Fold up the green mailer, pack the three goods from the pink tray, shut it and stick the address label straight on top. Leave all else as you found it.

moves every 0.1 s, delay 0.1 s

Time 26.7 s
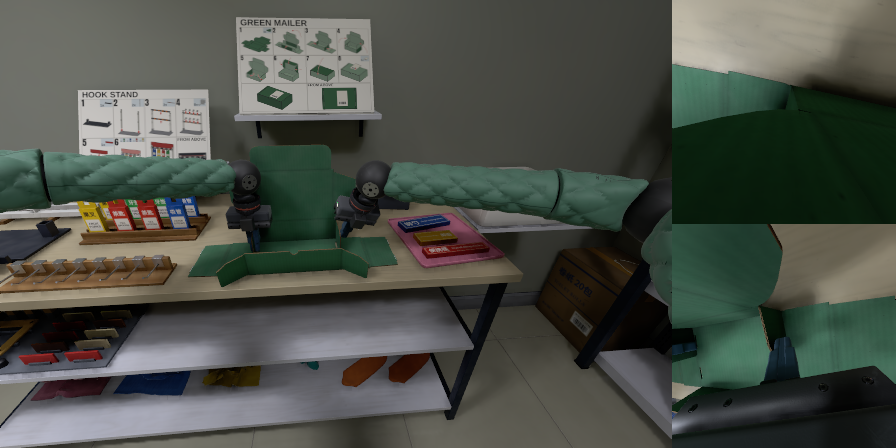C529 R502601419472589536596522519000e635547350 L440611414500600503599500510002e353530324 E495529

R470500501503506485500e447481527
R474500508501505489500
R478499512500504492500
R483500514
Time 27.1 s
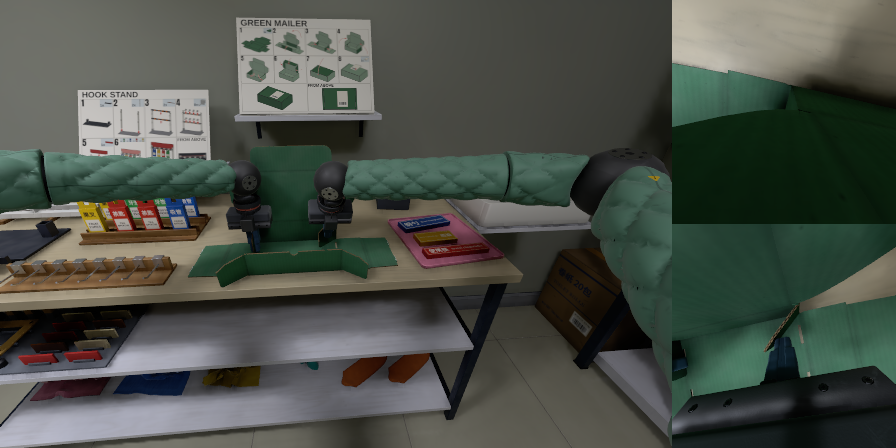C529 R491602421493590542599503511000e616538359 L440611414500600503599500511002e353530324 E495529

R488499514
R494499510
hold
R500499500501500500500
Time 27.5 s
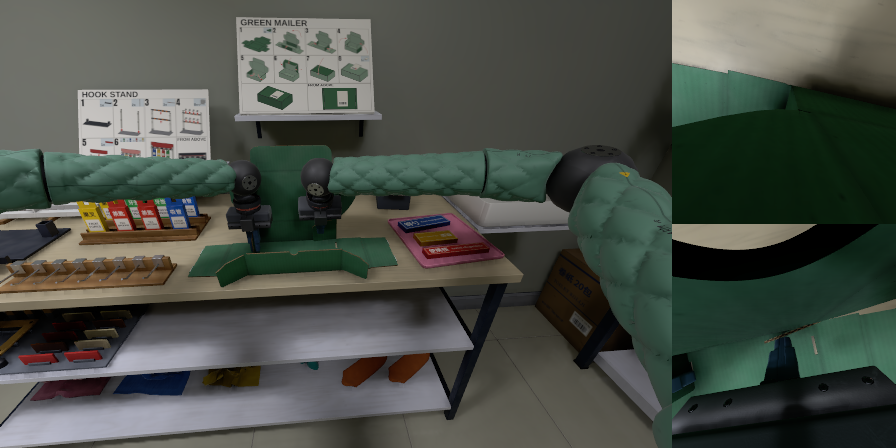C529 R486602425496591542599500510000e608538362 L440611414500600503599500511002e353530324 E495529

hold
hold
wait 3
R501498499
hold
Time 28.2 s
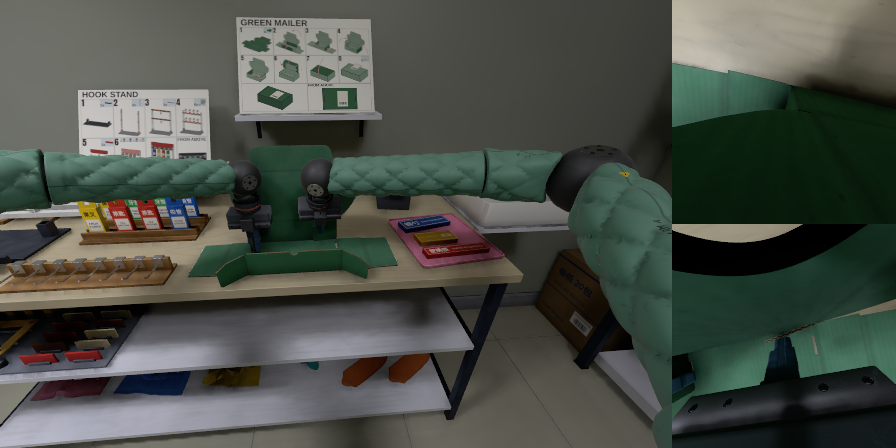C529 R486602425496590542599500510000e608538362 L440611414500600503599500510002e353530324 E495529

hold
hold
R509483482495500499500e507492496
R519468464490500499500e518485490
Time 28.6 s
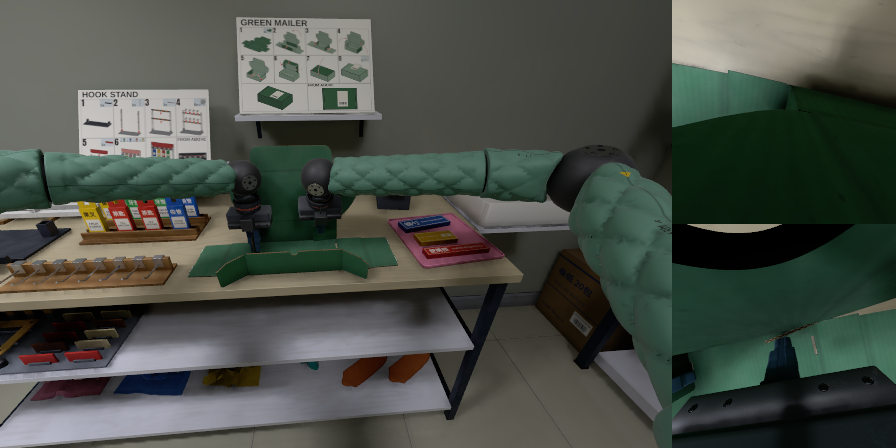C529 R487601424496591542599500510000e608538362 L440611414500600503599500510002e353530324 E495529

R525466453488500499500e524486487
R527477448488500499500e527493486
R525489444487500499500e526498487
R522499441487500499500e524503488
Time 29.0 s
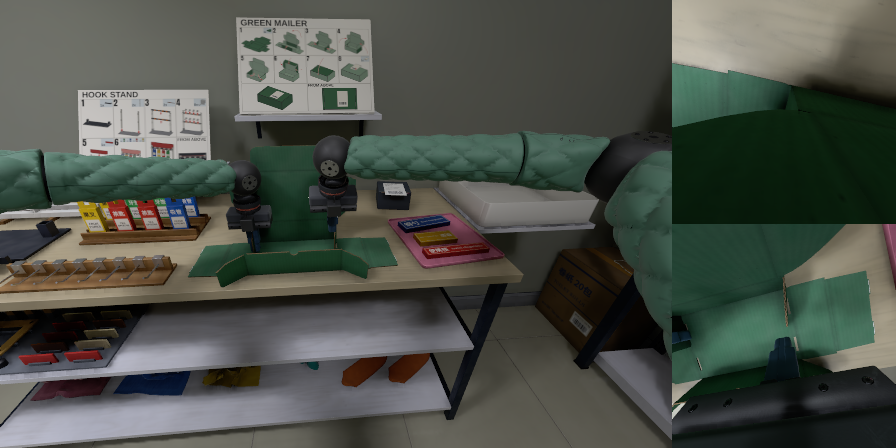C529 R496590408497596529599500510000e618531357 L440611414500600503599500510002e353530324 E495529

R519507440487499499500e520507490
R517515445488499499500e518512492
R512533462487500499500e508521499
R508547480487500498500
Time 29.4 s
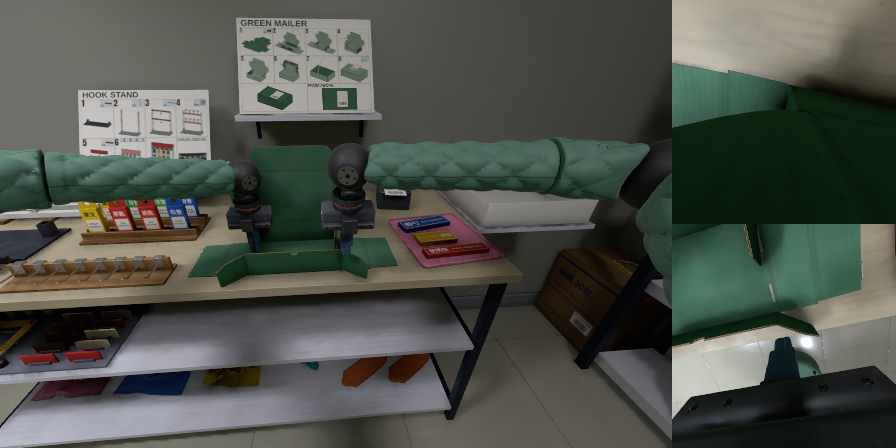C529 R504592385498599512599500511000e628533352 L440611414500600502599500510002e353530324 E495529

R511537499
R517513512497499500500
R520498523499494500500
R518496532500489500500
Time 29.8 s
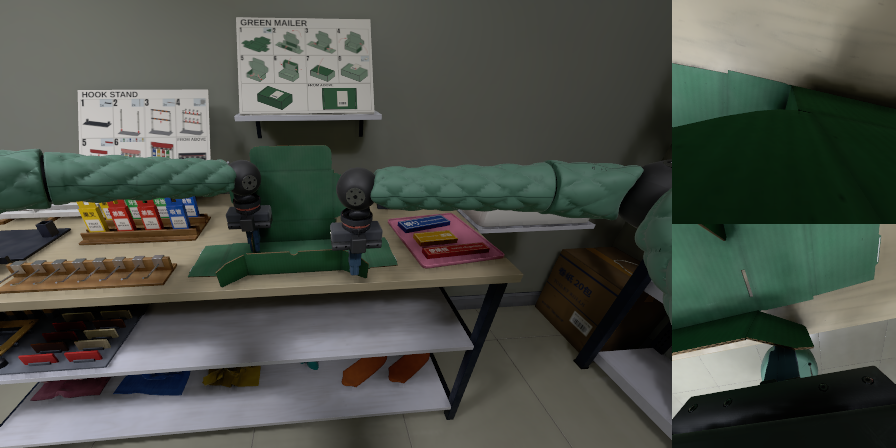C529 R511606384500600500599500513000e631541351 L440611414500600502599500510002e353530324 E495529

R509496533500487500500e496503503
R501497531500486500500e489501507
R491497529501485500500e481502512
R484497527501485500500e475502515
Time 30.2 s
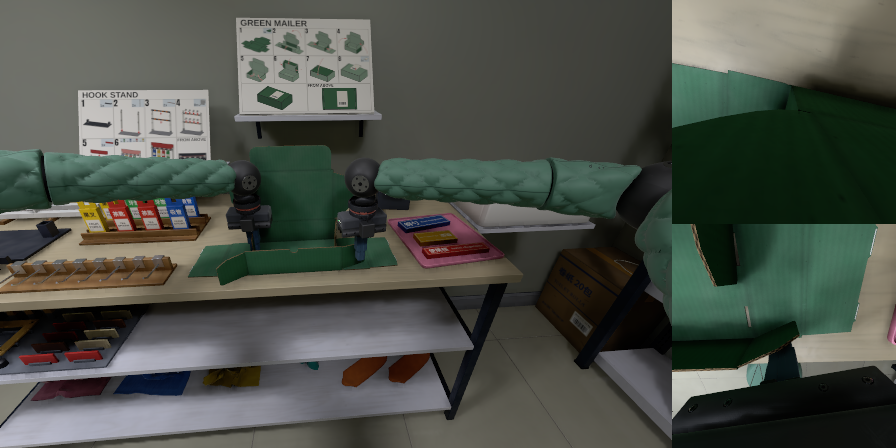C529 R514605398500600500595500532000e631541351 L440611414500600502599500510002e353530324 E495529

R475496520500486500500
R467498513500486500500
R463499504501486500500
R465499496501486500500
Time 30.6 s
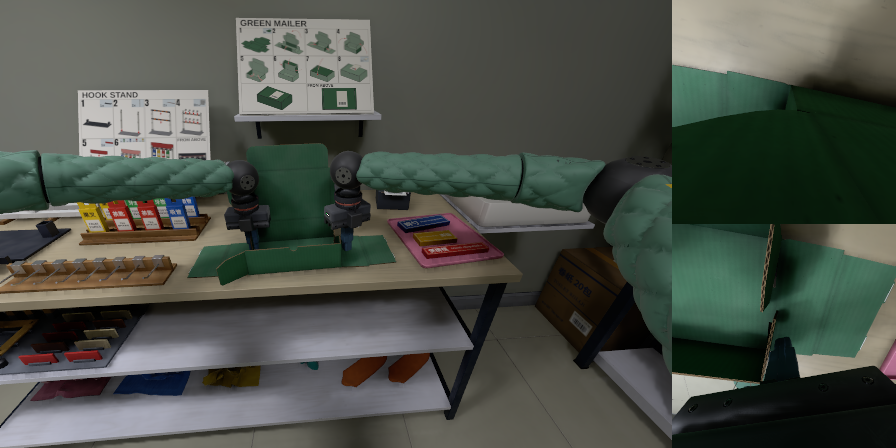C529 R505603405500600499587500549000e622541357 L439611414501600502599499512003e352531324 E495529

R473497488501486500500
R478498483500486500500e482500508
R485500482500486500500e489501505
R490500484500486500500e492504504
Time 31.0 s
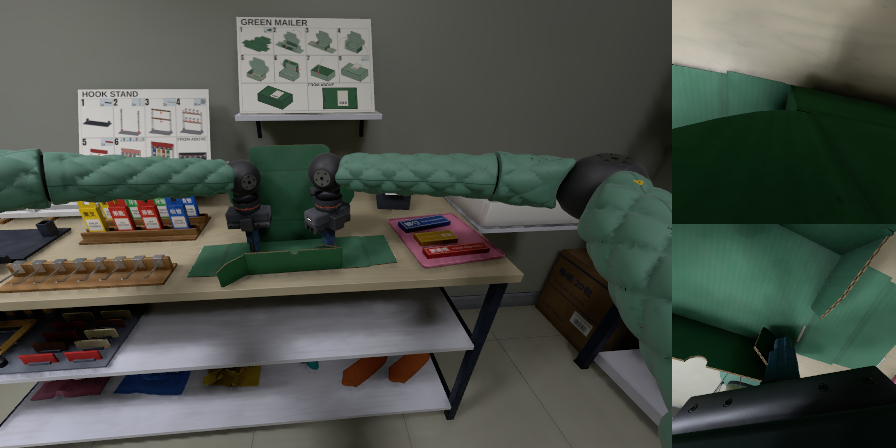C529 R493603400501600500574500568000e613541361 L439611414500600502599500512002e353530324 E495529

R494500488500486500500e494504503
R498496493500485501522e498502501
R505478507500483501500
R515458520500480500500
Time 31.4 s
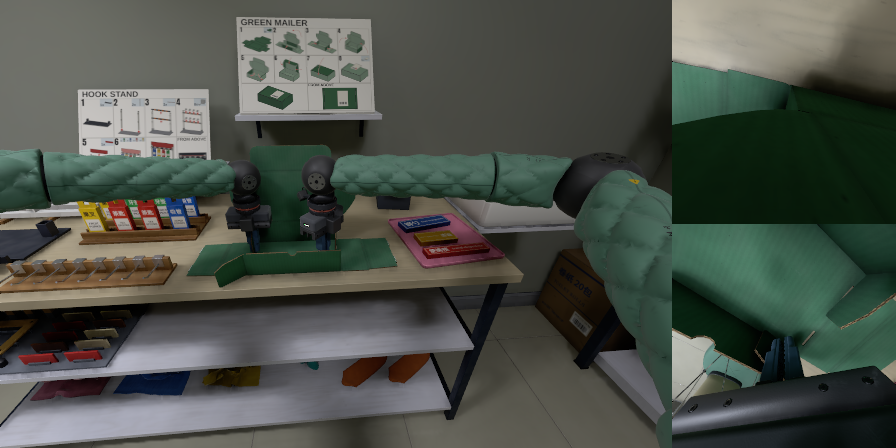C529 R490603396500600500560499580005e611541361 L440611413500600502600500510002e353530324 E495529

R532458526500478500500
R548473524499477500500e529497486
R560489521500477500500e537503482
R562500518500478500500e537508481
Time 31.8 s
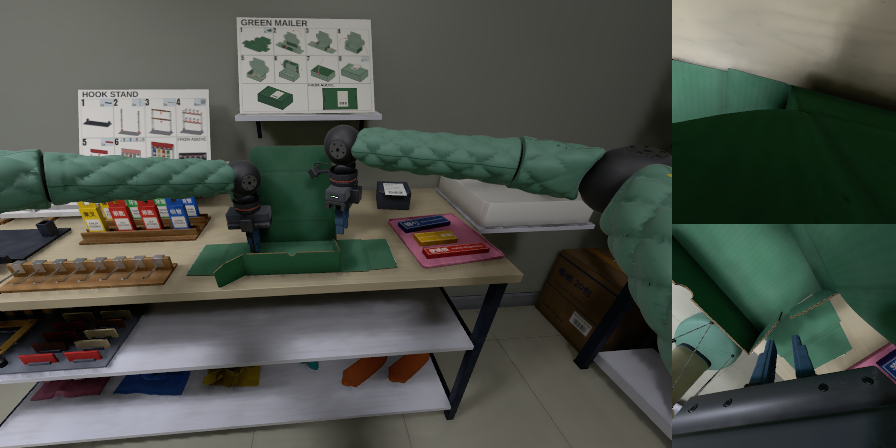C529 R505589407500600500528500596022e619537358 L440611413500600502599500510002e353530324 E495529

R561510516500478500500e537514480
R560515515500478499500e535517480
R554526512500478499500e529520483
R546538510500479500500e523523486
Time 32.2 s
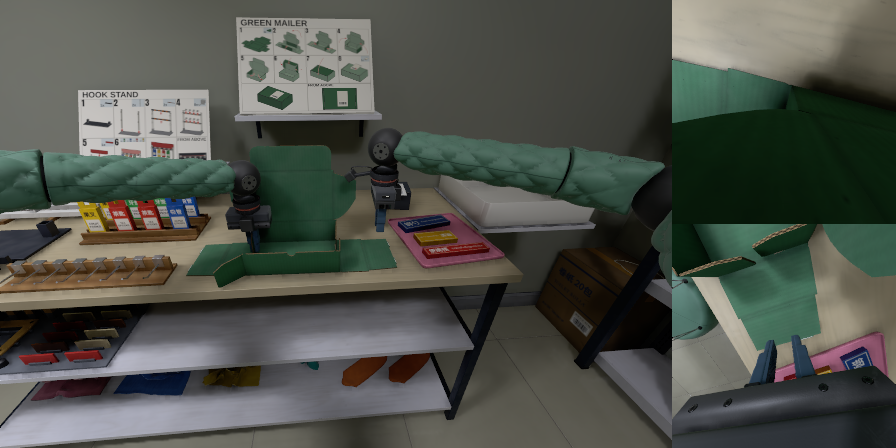C529 R530593414500600500496500600022e636541348 L439611414500600502599500510002e353530324 E495529

R533543507500486500500e516521490
R518537503501494500500
R507522501501498499500
hold
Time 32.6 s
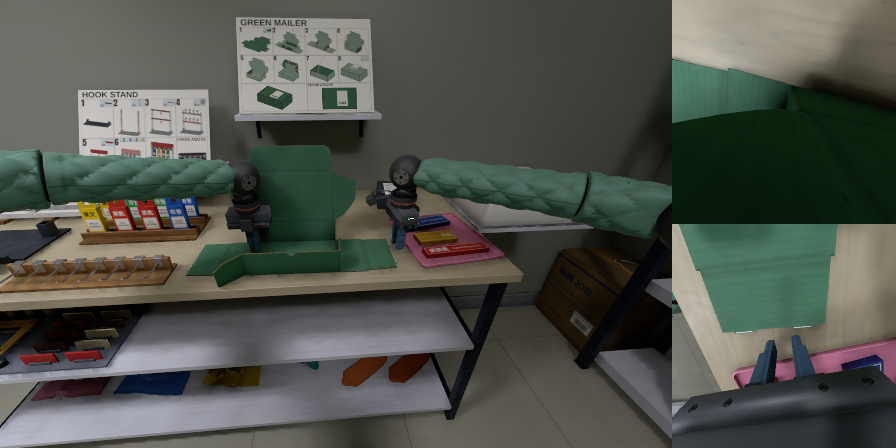C529 R543610417500600500479500598022e645549343 L439611414500600502599500510002e352530324 E495529

hold
R500499499
R500499498
R499500493500502500500
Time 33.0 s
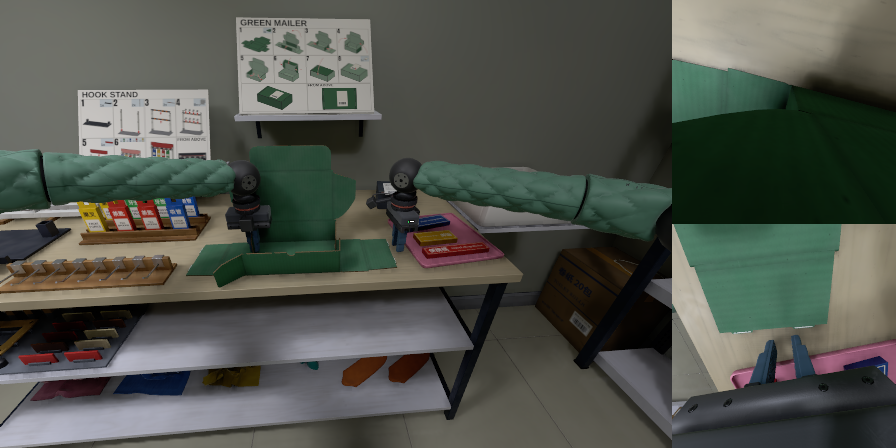C529 R543611417500600500479500598022e645549343 L439611414500600502599500510002e352530324 E495529

R498500488500503500500
R498503490500503500500
R497505495
R493504498
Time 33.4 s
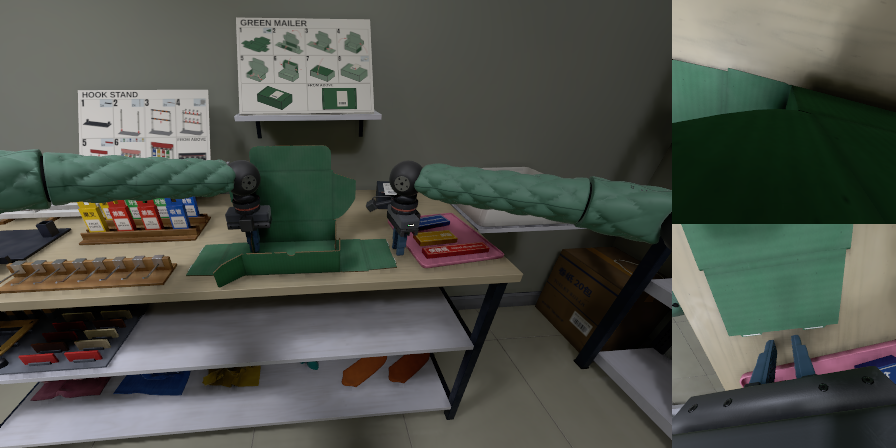C529 R542612414500600500482500598022e646550342 L439611414500600502599500510002e352530324 E495529

R489501499501500500500
R491498499507500501500
R495496499513499501500
R496496499517499501500
